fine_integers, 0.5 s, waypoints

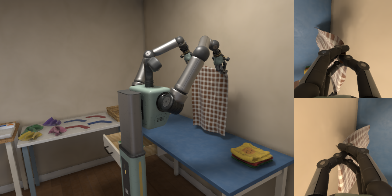R 651 -161 1429, 56 3 -83, -83 2 -56, 0, tips 0 1 141, 23 -4 141, 0 15 149, -23 -3 142. L 649 163 1462, 56 -3 -83, 83 3 56, 0, tips 0 -2 140, 23 6 141, 0 -14 149, -23 4 143. Base. Camera -656 -1152 1559, 50 84 -21, 85 -52 -5
65145,-16060,142853,-18645,18830,-5409,0,0,147,14090,2303,-362,14141,0,1549,14870,-2303,-251,14247,64925,16303,146164,18536,18936,5360,0,0,-220,13993,2303,588,14106,0,-1365,14888,-2303,374,14281,0,0,0

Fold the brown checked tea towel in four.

65136,-16103,142858,-18662,18890,-5309,0,0,1471,13258,2303,-319,14102,0,-577,14043,-2303,-401,14183,64911,16330,146162,18516,19017,5356,0,0,-1322,13289,2303,557,14108,0,551,14042,-2303,694,14115,-13,8,1
